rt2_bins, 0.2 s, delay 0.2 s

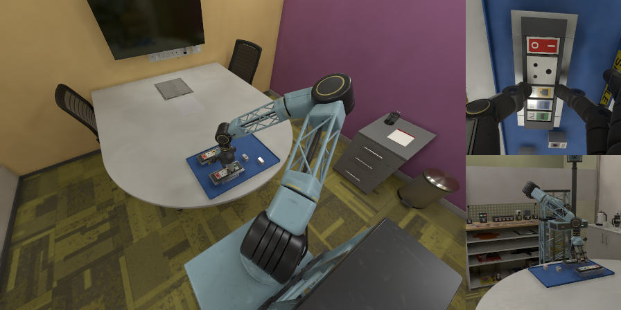R 561 -149 825, 0 -1 -100, 100 0 0, 32, tips 0 -29 176, 30 94 176, 0 26 179, -30 95 176. Camera 6 161 1655, 56 -36 -75, -54 -84 0

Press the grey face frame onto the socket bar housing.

0 128 128 123 128 128 128 225 128 128 128 128 128 128 128 128 128 128 128 128
